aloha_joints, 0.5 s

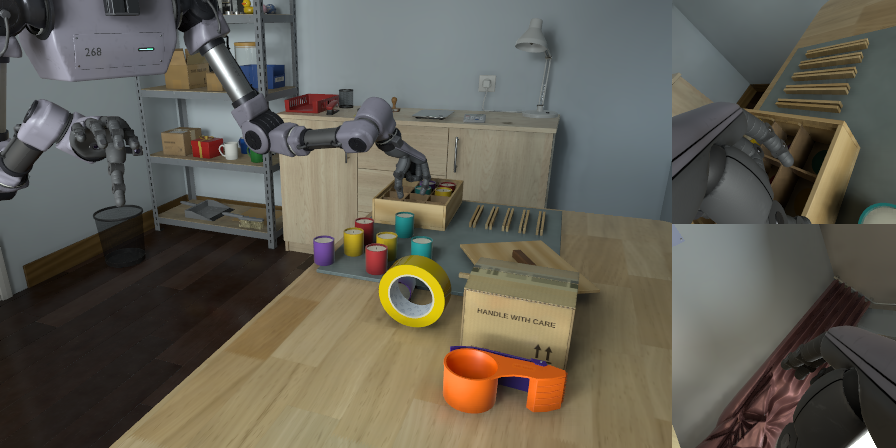R joints -17 9 140 146 36 -149, 475 -245 296, 80 -29 -53, 53 -7 84, 96, tips 15 -12 123, 26 105 124, 5 106 125, -16 106 122, -40 102 103. L joints 17 16 82 -19 -85 67, 519 484 100, 1 0 -100, -32 -95 0, 30, tips 15 -15 125, 23 -77 126, 5 -43 74, -11 -40 66, -27 -38 59. Torso joints 459. Base. Camera 1226 -632 496, -61 71 -35, 76 65 -2
[0.305, 0.281, 1.433, -0.327, -1.486, 1.177, 0.31, 0.015, -0.015, 0.125, 0.023, -0.077, 0.126, 0.005, -0.043, 0.074, -0.011, -0.040, 0.066, -0.027, -0.038, 0.059, -0.299, 0.153, 2.449, 2.543, 0.625, -2.606, 1.00, 0.015, -0.012, 0.123, 0.026, 0.105, 0.124, 0.005, 0.106, 0.125, -0.016, 0.106, 0.122, -0.040, 0.102, 0.103, 0.459, 0.000, 0.000, 0.000]

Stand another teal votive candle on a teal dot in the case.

[0.366, 0.112, 1.341, -0.493, -1.470, 1.204, 0.31, 0.015, -0.015, 0.125, 0.024, -0.078, 0.126, 0.005, -0.043, 0.074, -0.011, -0.040, 0.066, -0.027, -0.038, 0.059, -0.299, 0.152, 2.449, 2.546, 0.624, -2.608, 1.00, 0.015, -0.012, 0.123, 0.026, 0.105, 0.124, 0.005, 0.106, 0.125, -0.016, 0.106, 0.122, -0.040, 0.102, 0.103, 0.459, 0.000, 0.000, 0.000]
